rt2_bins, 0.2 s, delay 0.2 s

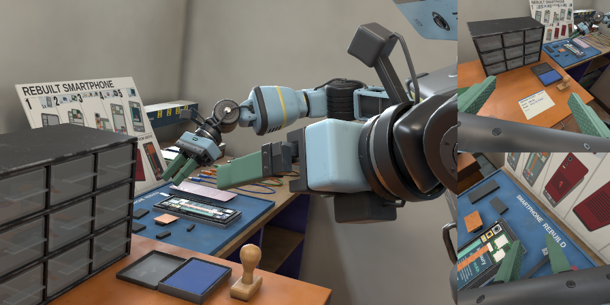R 682 -276 59, 44 56 -70, 78 -63 -1, 35. L 370 445 289, 64 -64 -42, -74 -66 -13, 110. Base. Camera 340 923 419, 17 -96 -22, -97 -20 10

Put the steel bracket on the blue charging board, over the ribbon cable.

0 130 126 122 129 127 135 174 128 128 128 128 128 128 0 128 128 128
